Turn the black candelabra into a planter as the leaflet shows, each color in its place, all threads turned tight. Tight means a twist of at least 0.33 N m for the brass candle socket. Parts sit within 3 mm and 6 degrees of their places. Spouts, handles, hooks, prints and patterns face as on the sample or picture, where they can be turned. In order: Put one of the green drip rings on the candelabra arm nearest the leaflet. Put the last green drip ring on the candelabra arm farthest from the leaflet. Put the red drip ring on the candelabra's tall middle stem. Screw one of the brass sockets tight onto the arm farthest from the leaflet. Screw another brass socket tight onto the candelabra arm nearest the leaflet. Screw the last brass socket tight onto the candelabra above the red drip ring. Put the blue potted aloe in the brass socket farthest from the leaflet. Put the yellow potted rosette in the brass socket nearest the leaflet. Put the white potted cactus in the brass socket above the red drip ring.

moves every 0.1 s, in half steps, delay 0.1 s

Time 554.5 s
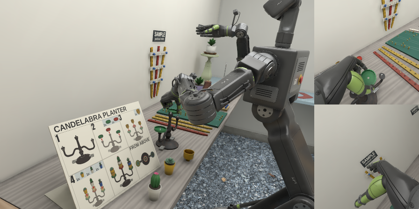C517 R563491620404524484481487597096t515488623i521606624m504606625r487607622l472604602e647543635 L528591543527591532576500435032t515486625i515422625m506456563r490458556l478458551e538553434

L529506533
L530510535
L528512534
L519516523
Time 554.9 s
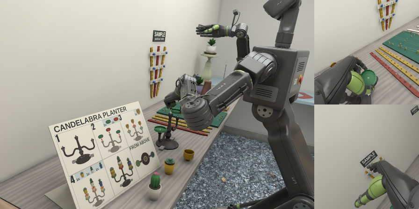C517 R563491620404524485481487597096t515488623i521606624m504606625r487607622l472604602e647543635 L533592549527591532576500435032t515486625i515422625m506456563r490458556l478458551e538562441

L511516512
L505510504
hold
hold
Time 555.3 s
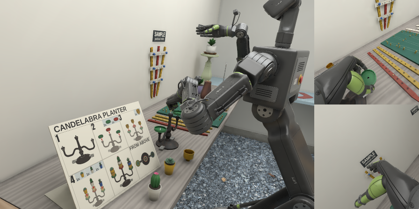C517 R564491620404524484481487597096t515488623i521606624m504606625r487607622l472604602e647543635 L536595553527591532576500435032t515486625i515422625m506456563r490458556l478458551e539566445

hold
hold
hold
L500498497
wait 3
L503500500
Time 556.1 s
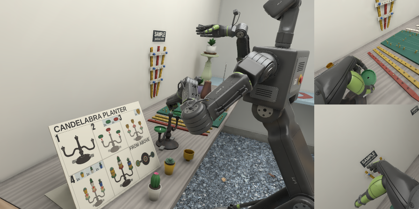C517 R564491620404524484481487597096t515488623i521606624m504606625r487607622l472604602e647543635 L536596553527591532576500435032t515486625i515422625m506456563r490458556l478458551e539566445

L503504500
L503506498
L502508499
L502508499
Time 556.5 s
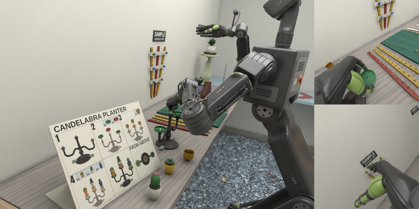C517 R564491620404524484481487597096t515488623i521606624m504606625r487607622l472604602e647543635 L536597553527591532576500435032t515486625i515422625m506456563r490458556l478458551e539567445

L502508499
L502506499
L502506499
L502508499
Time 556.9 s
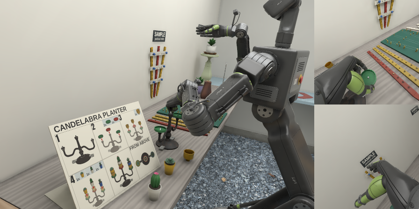C517 R564491620404524484481487597096t515488623i521606624m504606625r487607622l472604602e647543635 L536599553527591532576500435032t515486625i515422625m506456563r490458556l478458551e540567444

L502508499
L502506499
L502498499
hold
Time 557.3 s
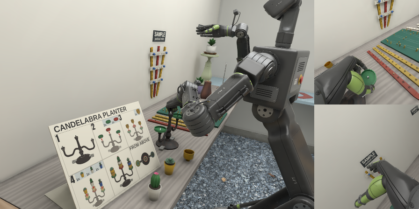C517 R564491620404524484481487597096t515488623i521606624m504606625r487607622l472604602e647543635 L536600553527591532576500435032t515486625i515422625m506456563r490458556l478458551e540567444

hold
hold
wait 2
Lt501492499i501509499r500499500
Lt500499500i500501500r500499500
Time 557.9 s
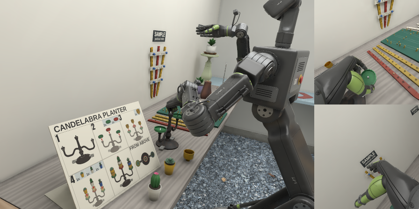C517 R564491620404524484481487597096t515488623i521606624m504606625r487607622l472604602e647543635 L536600553527591532576500435033t515487625i515422625m506456563r490458556l478458551e540567444

Lt500502500i500498500r500501500
Lt500504500i500496500r500501500
Lt500508500i500491500m500500502r500501502l500501501
Lt500508500i500491500m500500506r500500504l500501504
Lt500504500i500494500r500499505l501502504
Li500499500m500500506r500501506l501501505
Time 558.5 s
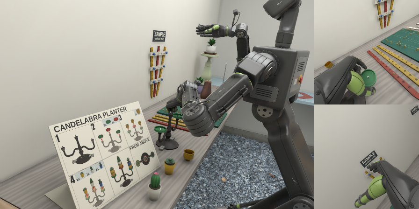C517 R564491620404524484481487597096t515488623i521606624m504606625r487607622l472604602e647543635 L536600553527591532576500435044t515494625i515413626m506456565r490459558l478459552e540567444

Lm500500505r500500504l500500502
Lm500501505l500500502
Lr500500502l500500502
Lr500500502
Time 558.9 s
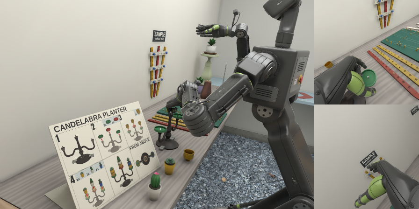C517 R564491620404524484481487597096t515488623i521606624m504606625r487607622l472604602e647543635 L536600553527591532576500435045t515495625i515412626m506456572r490459563l478460556e540567444

Ll500500502
L500488497t500502500i500498500r500501501
L496472491r500501501l501500501
L487452489500498500500
L481434494500494500500
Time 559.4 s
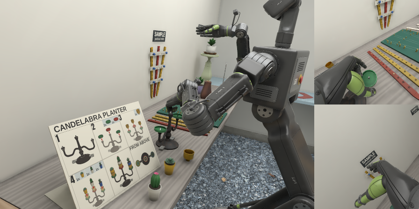C517 R564491620404524484481487597096t515488623i521606624m504606625r487607622l472604602e647543635 L535597552527591532576500435047t515496625i515411626m506457574r490460566l478460559e540566444

L464440504500490500500
L436478517502488499500
L416514527502486499500
L408532530502484499500
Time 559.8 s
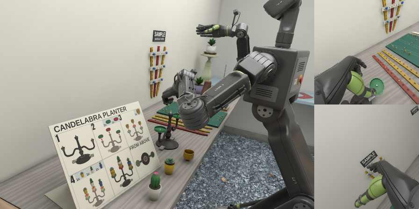C517 R564491620404524484481487597096t515488623i521606624m504606625r487607622l472604602e647543635 L526588553525591534580500440048t515496625i515410626m506457574r490460566l479460559e536563446

L410538529502484499500
L411540528503484500500
L414542528503482500500
L416546527503482500500
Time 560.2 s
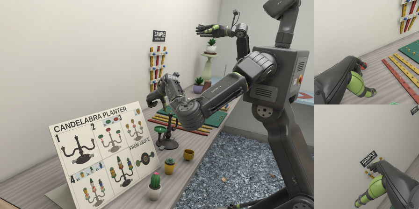C517 R563491620404524484481487597096t515488623i521606624m504606625r487607622l472604602e647543635 L506596560522590537586499450048t515496625i515410626m506457574r490460566l479460559e535567455

L417550526503482500500
L419556525501484502500
L426560524501484502500
L434566521501486502500
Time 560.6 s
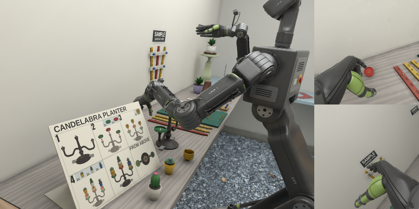C517 R564491620404524485481487597096t515488623i521606624m504606625r487607622l472604602e647543635 L488607566518589541592499461048t515496625i515410626m506457574r490460566l479460559e534571466

L449564515501488502500e501508549
L467550509501492502500
L484534505
L494514502501498502500
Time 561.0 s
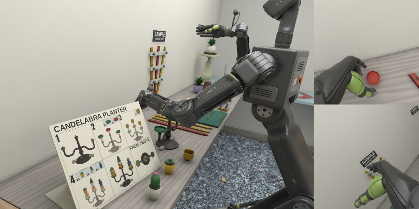C517 R563491620404524485481487597096t515488623i521606624m504606625r487607622l472604602e647543636 L476620570515589543595499468048t515496625i515410626m506457574r490460566l479460559e534573476

hold
hold
hold
L503500500
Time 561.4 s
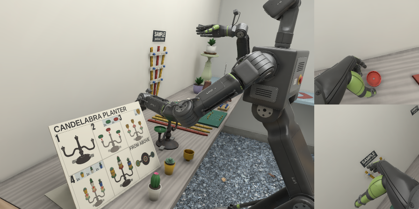C517 R564491620404524484481487597096t515488623i521606624m504606625r487607622l472604602e647543636 L475622570515589543595500469048t515496625i515410626m506457574r490460566l479460559e535573477

L504502502
L504506505t500499500i500501500
L504506505t500494500i500506500m500500499r500500499l500500499
L504506505t500499500i500501500m500499500r500499500l500501500
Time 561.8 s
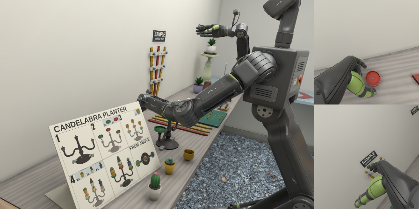C517 R564491620404524484481487597096t515488623i521606624m504606625r487607622l472604602e647543636 L476623571515589543595499469047t515496625i515411626m506457574r490460566l479460559e535573478

L504506505t501494500i501506500m500500499r500500499l500500499
L504506505t500501500i500499500m500500501r500500501l500500501
L504506505501500502500
L505506504
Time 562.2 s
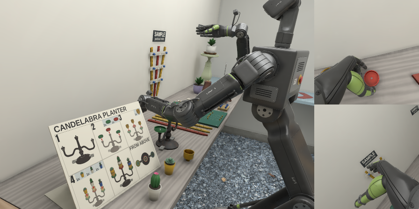C517 R564491620404524484481487597096t515488623i521606624m504606625r487607622l472604602e647543636 L476625572514589543595500469041t515492625i515415626m506457574r490460566l479461559e536574480

L505506504
L504506505
L504506505
L502508503
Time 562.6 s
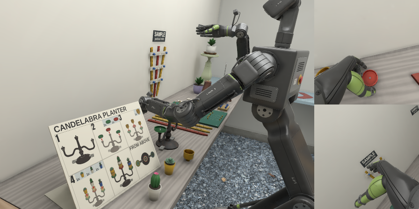C517 R564491620404524484481487597096t515488623i521606624m504606625r487607622l472604602e647543636 L477627574514589544595500469044t515494625i515413626m506457574r490460566l479461560e536575481

L502508503
L503508500
L503508500
L502506499
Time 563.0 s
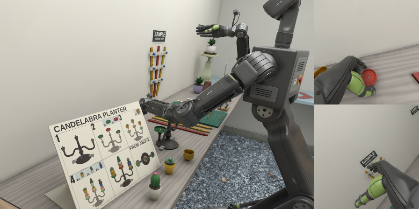C517 R564491620404524484481487597096t515488623i521606624m504606625r487607622l472604602e647543636 L477629574514589544595500469044t515494625i515413626m506457574r490460566l479461560e537575482

L502498499t500498500i501502500
Lt500493500i501507500m500500498r500500498l500500498
Lt500489500i501511500m500500497r500500497
Lt500488500i500510500m500500497l501500497
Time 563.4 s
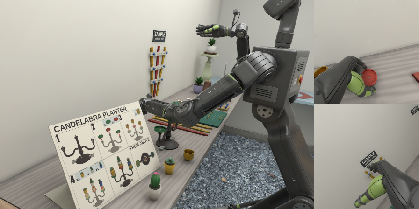C517 R564491620404524484481487597096t515488623i521606624m504606625r487607622l472604602e647543636 L477629574514589544595500469039t516492625i516417626m506457573r490460565l478461559e537575482

L503498498m500500497r500500497
Lt499488498i500511498m500500497r500500497l501499498
L502498499t499492499i500508499m500500497r500500497l501500498
Lt500488498i501513498m500500497r500500497l500500498
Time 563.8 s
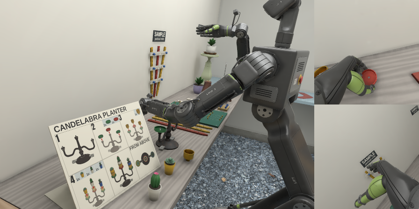C517 R564491620404524484481487597096t515488623i521606624m504606625r487607622l472604602e647543635 L477629574514589544595500469032t516486625i515421625m506457569r490460562l479460556e537575482

Lt500487498i501514498m500500497r500500497l500500498
Lt501484498i502515498m500500497l500500498
Li502516498m500500497r500499497l500499498
Lm500500497l500499498
hold
L503490498t500485498m500499498r499499499l500499499
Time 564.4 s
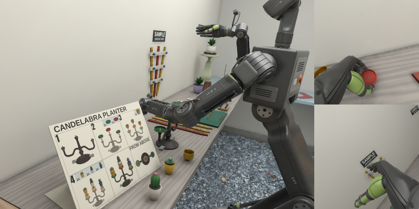C517 R564491620404524484481487597096t515488623i521606624m504606625r487607622l472604602e647543636 L477629574514589544595500469031t516486624i516422626m506456564r490459557l479459552e537575482

L506474495
L513454483500504500500
L526438464500508500500m500499500r500498499
L539430444500512500500
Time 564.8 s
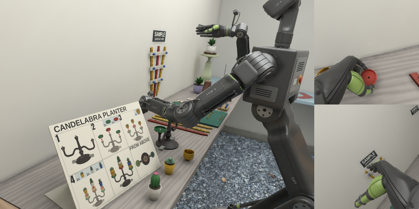C517 R564491620404524484481487597096t515488623i521606624m504606625r487607622l472604602e647543636 L478624573514589543595500468032t515486624i516422626m506455563r490459557l478458551e536575479

L547426436500514500500
L548426433500516500500
L548428433499518498500
L549430435499520498500
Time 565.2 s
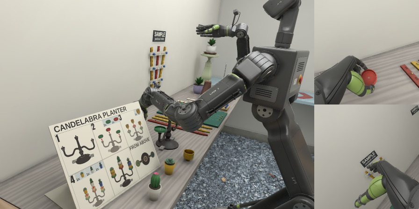C517 R564491620404524484481487597096t515488623i521606624m504606625r487607622l472604602e647543636 L487609560517589542591501460032t515486624i516422626m506455563r490457556l478458551e535570460

L549428435500520497500
L548428433500520497500e499428417
L548428433500520500500
L548430430500518500500
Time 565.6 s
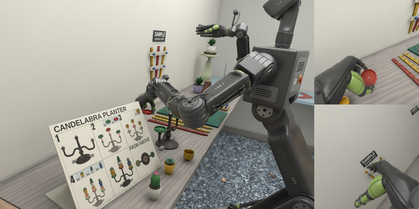C517 R563491620404524484481487597096t515488623i521606624m504606625r487607622l472604602e648543635 L497595545524589539585500447032t515486624i516422626m506455563r490457556l478458551e535558442

L551434428500518497500
L552442429500518497500
L552456432500516500500
L548472437500512500500e526320468
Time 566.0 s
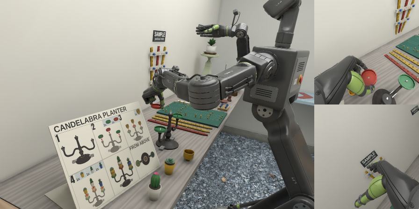C517 R563491619404524484481487597096t515488623i521606624m504606625r487607622l472604602e647543635 L507582529529589535578500437032t515486624i516422626m506455563r490457556l478458551e538534425

L537494448500508500500t502484498
L521510465502504499500
L510510483
L504502495
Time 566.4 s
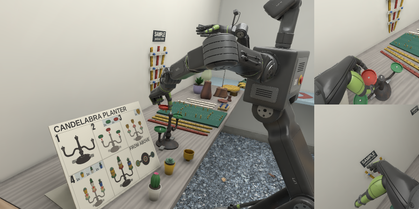C517 R564491620404524484481487597096t515488623i521606624m504606625r487607622l472604602e647543636 L515580518531589534573501432032t516486624i516422626m506455563r490457556l478458551e543506421

hold
hold
hold
hold
L504498502
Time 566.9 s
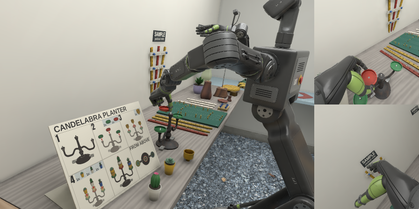C517 R563491620404524484481487597096t515488623i521606624m504606625r487607622l472604602e647543635 L515581518531589534573500432032t516486624i516422626m506455563r490457556l478458551e543506420

hold
hold
L506496501
L513498511
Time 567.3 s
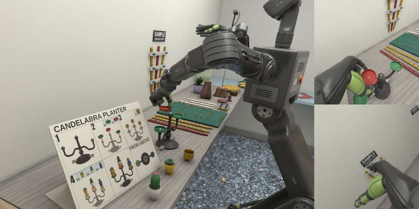C517 R563491620404524484481487597096t515488623i521606624m504606625r487607622l472604602e647543635 L515581518531589534573500432032t516486624i516422626m506455563r490457556l478458551e543506420

L523502521
L532506531
L534506537498500501500
L530510530
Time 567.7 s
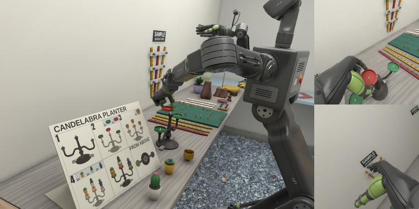C517 R563491620404524484481487597096t515488623i521606624m504606625r487607622l472604602e647543635 L519582522531589534573500432032t516486624i516422626m506455563r490457556l478458551e542510421

L519512519
L510506510
hold
L504498499
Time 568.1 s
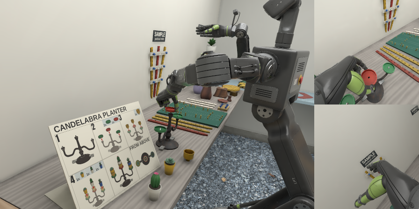C517 R563491620404524484481487597096t515488623i521606624m504606625r487607622l472604602e647543635 L523584527531589533573500432032t516486624i516422626m506455563r490457556l478458551e540521421

hold
hold
hold
L503502500
L503506500
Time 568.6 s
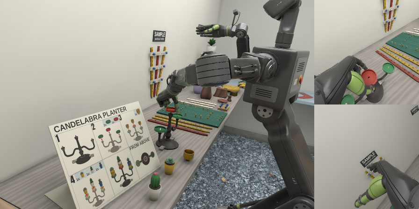C517 R563491620404524484481487597096t515488623i521606624m504606625r487607622l472604602e647543635 L523584527531589533573500432032t516486624i516422626m506455563r490457556l478458551e540520421

L503508500
L503508500
L502508499
L502508499
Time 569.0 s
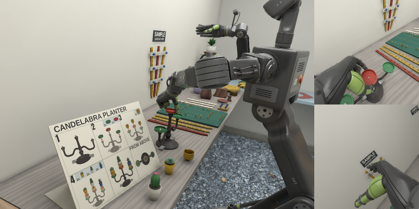C517 R563491620404524484481487597096t515488623i521606624m504606625r487607622l472604602e647543635 L523586527531589533573500432032t516486624i516422626m506455563r490457556l478458551e540522421

L503508500
L503508500
L503506500
L502506499
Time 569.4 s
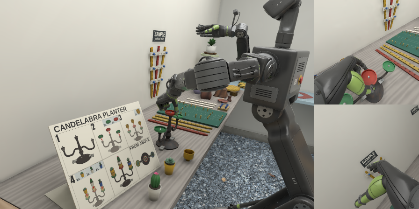C517 R563491620404524484481487597096t515488623i521606624m504606625r487607622l472604602e647543635 L523588527531589533573500432032t516486624i516422626m506455563r490457556l478458551e540524422

L503498500
hold
L503498500
hold
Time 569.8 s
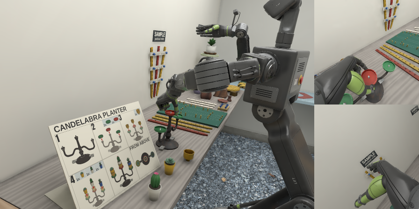C517 R564491620404524484481487597096t515488623i521606624m504606625r487607622l472604602e647543635 L523588527531589533573500432032t517486624i516422626m506455563r490457556l478458551e540524422

hold
Lt499484498
Lt499485498i501514498
Lt500493499i500507499
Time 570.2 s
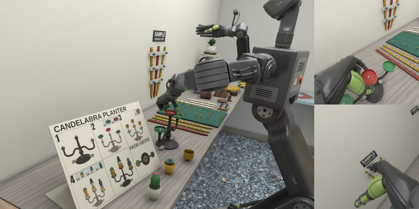C517 R563491620404524484481487597096t515488623i521606624m504606625r487607622l472604602e647543635 L523588527531589533573500432032t516486624i516422626m506455563r490457556l478458551e540524422

Lt501500500i500499500
Lt501503500i500498500
Lt500504500i500496500
Lt500509500i500491500m500501503r500501502l500501501
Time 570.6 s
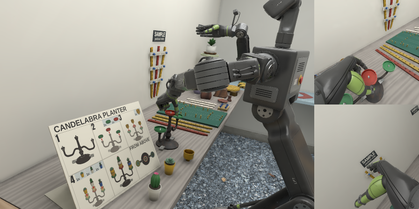C517 R563491620404524484481487597096t515488623i521606624m504606625r487607622l472604602e647543635 L523588527531589533573500432036t517488624i516420626m506455563r490457556l478458551e540524422

Lt499507500m500502507r500501504l501503503
Lt499504500i500495500m500502507r500503505l501502505
Lm500501507r500501506l500501503
Lm500500505l500500502
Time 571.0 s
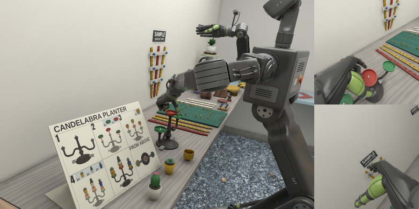C517 R563491620404524484481487597096t515488623i521606624m504606625r487607622l472604602e647543635 L523588527531589533573500432045t516495624i515412626m506457569r490459560l479461555e540524422

Lr500499503l500500502
Lr500500502
Lm500500501r500500502
Lt500501500i500498500l501500502
L499490496t500502500r500501501
L494476492
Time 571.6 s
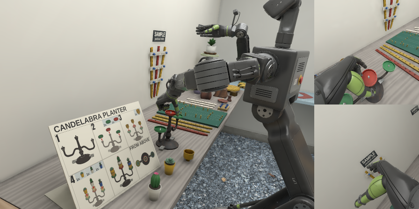C517 R563491620404524484481487597096t515488623i521606624m504606625r487607622l472604602e647543635 L523588527531589533573500432046t515495624i515412626m506457574r490459565l478461558e540524422

L484464492498496501500l500500501
L474458495497490502500
L469464498495488504500
L472476503495490504500
